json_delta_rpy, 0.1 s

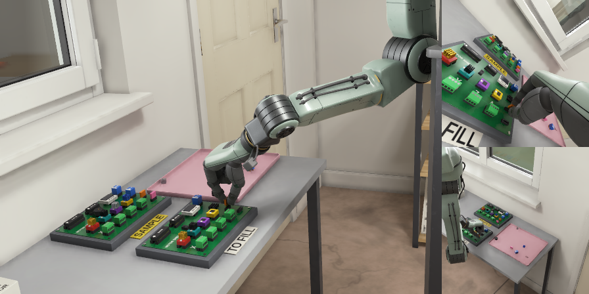R 313 307 53, 19 -16 -97, 94 31 13, 0, tips 19 48 148, 22 67 149, 8 54 76, -13 51 67. Camera -623 1045 576, 75 -58 -32, -64 -77 -9

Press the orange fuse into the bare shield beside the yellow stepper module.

{"arm": {"position": {"x": 0.0, "y": -0.1, "z": -1.0}}}
